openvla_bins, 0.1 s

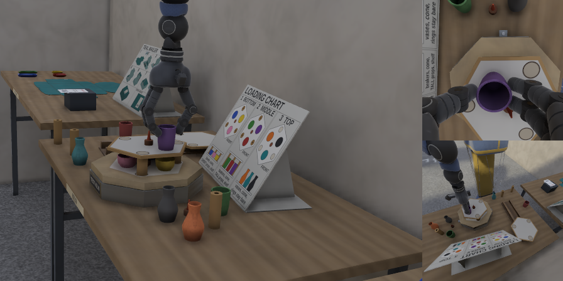R -116 -35 1404, -7 97 24, -92 3 -39, 42, tips 0 -33 176, 15 31 178, -15 32 178. Base. Camera 507, 7 -97 -25

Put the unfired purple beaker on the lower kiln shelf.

128 128 128 128 128 128 92 128 123 128 128 133 128 128 132 128 128 128 128
